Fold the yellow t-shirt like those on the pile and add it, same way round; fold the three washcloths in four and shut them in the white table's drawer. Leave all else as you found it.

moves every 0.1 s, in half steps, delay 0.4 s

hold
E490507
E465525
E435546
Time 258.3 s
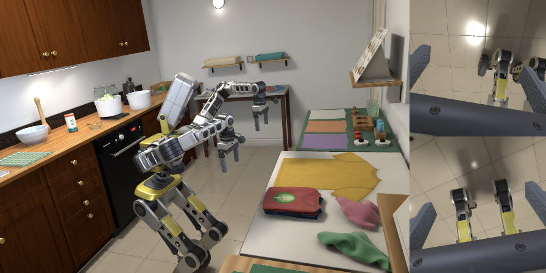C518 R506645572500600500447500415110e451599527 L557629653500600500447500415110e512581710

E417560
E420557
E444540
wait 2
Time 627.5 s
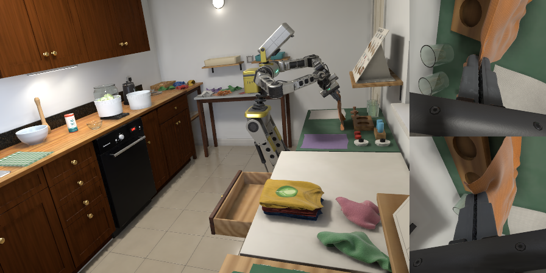C518 R690627728561579512422556529002e589591702 L707626773547582468422556529002e695576861

R468540511 L470540512501500497500
R467540509499500498500 L468540513499500498500
R467538509 L467538513499500498500
R465538510 L467538513
R465538510 L468536513499500498500
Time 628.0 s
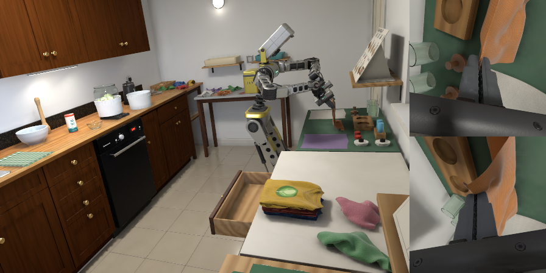C518 R682639731563576515423557529002e579593702 L700638775549581467424558529002e695582861

R467536509 L468534513499500498500
R467532509 L468532513499500498500
R467532509 L468530513500500496500
R467530509 L468530513
R467528509 L468528513499500498500
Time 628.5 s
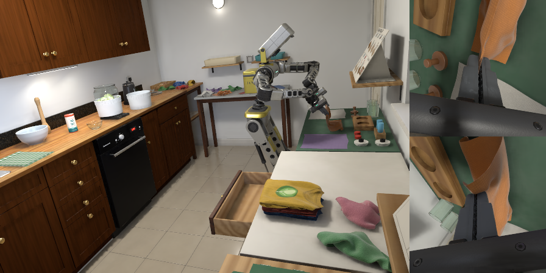C518 R673649734564576515424558529002e572594702 L691648779551579467425560528002e694588860

R469526508 L470526512499500498500
R471526507 L472524511499500496500
R471524507 L472524511
R471522507 L472522511e494510490
R473520507 L474520510501500497500e493510488
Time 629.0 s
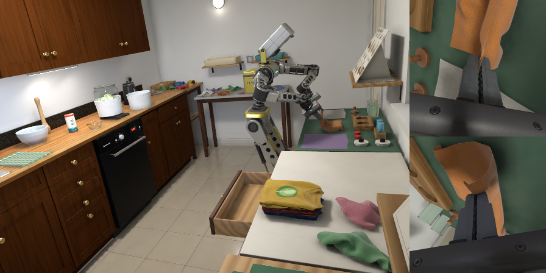C518 R665657737564576515424558529002e566593703 L682657782552578466426562528002e693594858

R474520506 L476518510
R476520505 L478518511499500498500
R478516505 L480514508
R478514505 L480514508
R480512504 L480512508
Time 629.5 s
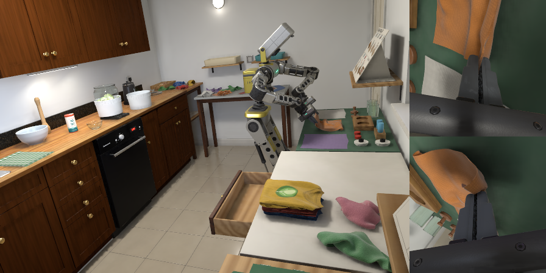C518 R657662740564576515424558529002e563592704 L675662785554577465428563528002e691599856

R483512505 L481512507
R483512505 L484510509
R484510502 L486508508
R484510502 L485508506
R486508502 L487508505
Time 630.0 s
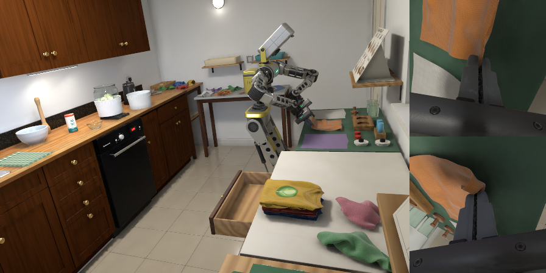C518 R652666742564576515424558529002e560591704 L669666787554576465428564527002e689603854

R486508502 L487508505
R487508501 L487506505
R487506501497500499500 L489506504
R489506500 L490506506
R490506502 L491506506
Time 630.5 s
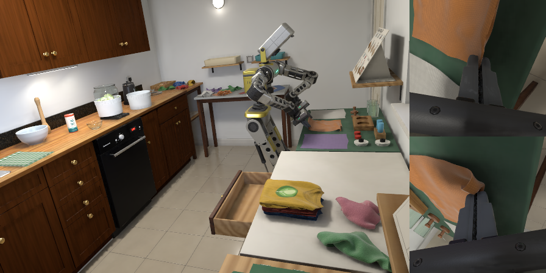C518 R648669744564576516424558529002e559591705 L665669789554576465428564527002e688606853

L495504504
hold
hold
R500500496
R500500496500500500516 L500498500502498499516
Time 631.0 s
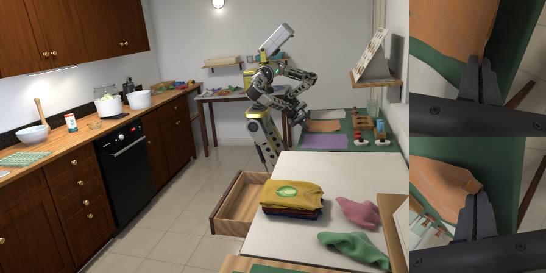C518 R644670745564575515424559528002e557590705 L662670790554576465428564527002e686608852

R505494496501500502500 L501494497
R509490496501502504519 L502490495501500504515
R508490499502500506500 L503492497500500506500
R503494501503500507500 L500496500502500510500e507488506
R491502504502502516500 L491500504507500517500
R481506507502504525500 L481504506509500527500
R474508510503504529500 L473508509510500530500
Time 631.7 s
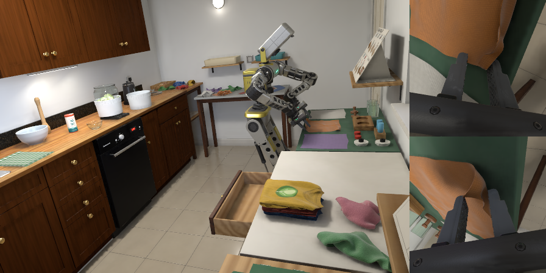C518 R645670744563576516424558529027e557590705 L662670790555576466428564527025e686608852

R470508512502504527500 L470510510510500530500
R468508511500504526500 L468508511511500528500
R466506512500502526500 L468506513510500526500
R468504511499502524500 L471504514508500525500
R474498504498502522500 L476498514507500523500
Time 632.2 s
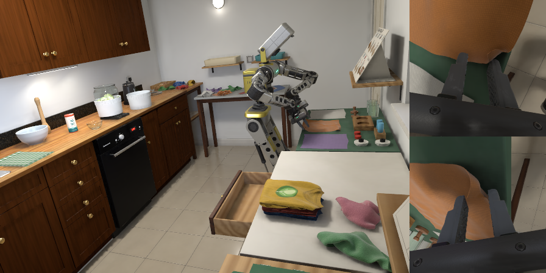C518 R642670746549586517415542532026e559590704 L659670791539588471417547531025e688607855

R483480500497502520500 L485480510506500521500
R492464497497502520500 L494464507507500519500
R503452490497502519500 L509452505506500515500e516466513
R512450487498502516500 L519450503504500511500
R511468491 L516466502503500507500
